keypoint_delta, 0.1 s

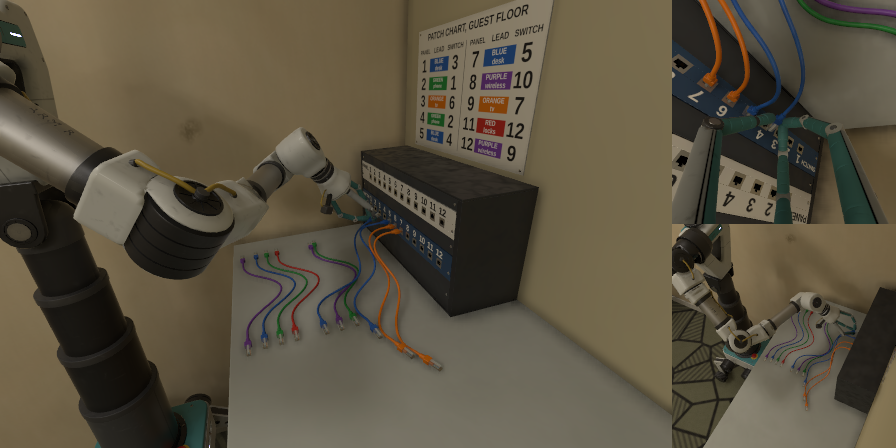R 68 339 820, 53 74 42, -61 -2 79, 7, tips 0 -21 199, 4 2 199, -5 1 199. Base. Camera 1262, -3 40 92, 100 6 0

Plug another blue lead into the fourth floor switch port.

R506506502503499496498499503t500508498i486493494m514494494 B500500500
